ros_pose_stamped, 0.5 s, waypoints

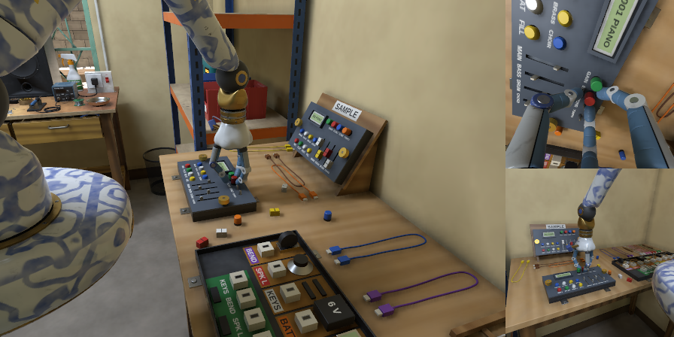R 468 244 49, 1 1 -100, 99 -16 0, 24, tips 0 -20 147, 17 10 146, -17 10 146. Base. Camera 269 -465 426, 30 85 -43, 95 -32 1
pose: {position: {x: 0.4676, y: 0.2439, z: 0.0488}, orientation: {x: -0.763, y: -0.646, z: -0.004, w: 0.001}}
gripper: {position: 0.0240}
thumb: {thumb_x: 0.0000, thumb_y: -0.0200, thumb_z: 0.1465}
index: {index_x: 0.0174, index_y: 0.0103, index_z: 0.1464}
middle: {middle_x: -0.0171, middle_y: 0.0099, middle_z: 0.1462}
base: {forward: 0.0000, left: 0.0000, turn_left: 0.000}

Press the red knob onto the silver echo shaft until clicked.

pose: {position: {x: 0.4681, y: 0.2438, z: 0.0619}, orientation: {x: -0.763, y: -0.646, z: -0.004, w: 0.001}}
gripper: {position: 0.0265}
thumb: {thumb_x: 0.0000, thumb_y: -0.0215, thumb_z: 0.1465}
index: {index_x: 0.0183, index_y: 0.0110, index_z: 0.1465}
middle: {middle_x: -0.0180, middle_y: 0.0102, middle_z: 0.1463}
base: {forward: 0.0001, left: 0.0000, turn_left: 0.000}
